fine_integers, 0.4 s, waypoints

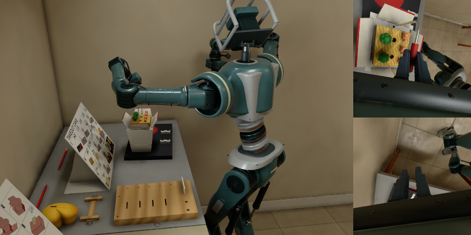R 399 -296 291, 0 0 -100, -98 19 0, 14. L 507 186 299, -8 -51 -85, -68 -60 43, 11. Base. Camera -698 1220 836, 63 -68 -38, -74 -67 -2
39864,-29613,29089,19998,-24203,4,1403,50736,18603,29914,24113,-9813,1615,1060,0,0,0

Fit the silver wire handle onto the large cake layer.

39860,-29627,29080,19997,-24205,-1,1403,50655,18659,29686,24115,-9814,1631,12,5,6,-1
